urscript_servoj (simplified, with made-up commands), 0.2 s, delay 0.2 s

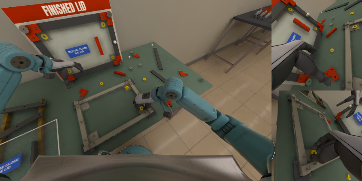R joints 40 29 -50 124 52 -79 -8, 370 -33 33, -1 0 -100, 26 96 0, 14, tips 15 32 125, 24 60 126, 6 62 125. L joints 35 56 -11 120 58 -83 16, 492 319 141, 0 0 -100, -95 30 0, 96, tips 15 12 123, 21 -106 124, 4 -106 125. Torso joints 257. Base. Head 0 55. Camera 160 0 501, 57 0 -82, 0 -100 0
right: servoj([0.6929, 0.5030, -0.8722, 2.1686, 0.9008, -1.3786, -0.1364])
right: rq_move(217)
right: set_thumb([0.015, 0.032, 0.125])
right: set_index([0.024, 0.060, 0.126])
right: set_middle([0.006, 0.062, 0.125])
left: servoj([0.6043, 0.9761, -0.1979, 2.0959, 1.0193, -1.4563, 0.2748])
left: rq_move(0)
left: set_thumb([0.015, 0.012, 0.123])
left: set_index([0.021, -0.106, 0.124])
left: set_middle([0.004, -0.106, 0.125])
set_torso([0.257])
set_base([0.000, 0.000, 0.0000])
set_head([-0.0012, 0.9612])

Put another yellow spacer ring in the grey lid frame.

right: servoj([0.7163, 0.4752, -0.9039, 2.1428, 0.8803, -1.4275, -0.1161])
right: rq_move(254)
right: set_thumb([0.016, 0.038, 0.123])
right: set_index([0.024, 0.056, 0.125])
right: set_middle([0.006, 0.060, 0.124])
left: servoj([0.6050, 0.9758, -0.1986, 2.0966, 1.0188, -1.4571, 0.2757])
set_head([0.0013, 0.9605])
